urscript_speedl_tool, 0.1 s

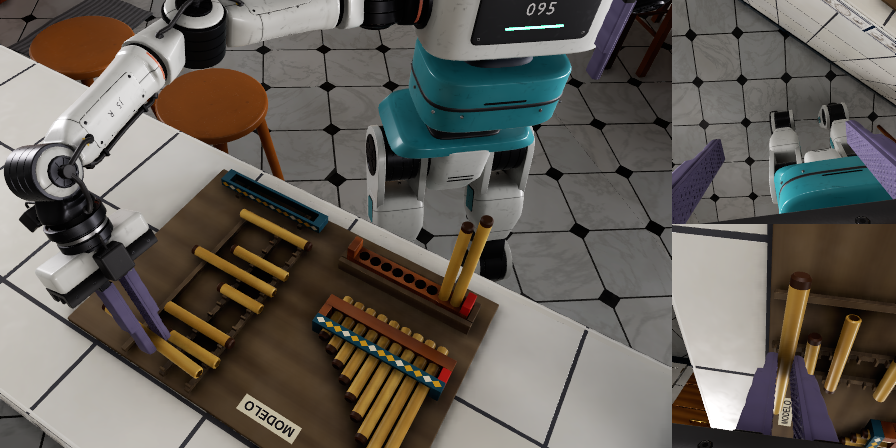R -219 686 358, 32 90 -29, 57 6 82, 14. L 457 468 693, 0 100 0, -99 0 -17, 128. Base. Camera 1668, 3 77 63, 100 -4 0

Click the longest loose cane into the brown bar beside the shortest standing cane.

speedl(in_tool([-0.114, 0.115, -0.066, -0.52, 0.09, 1.47]), a=5) # right
rq_move(255) # right
speedl(in_tool([0.000, 0.000, 0.000, 0.00, 0.00, 0.00]), a=5) # left
rq_move(0) # left
set_base([0.000, 0.000, 0.00])
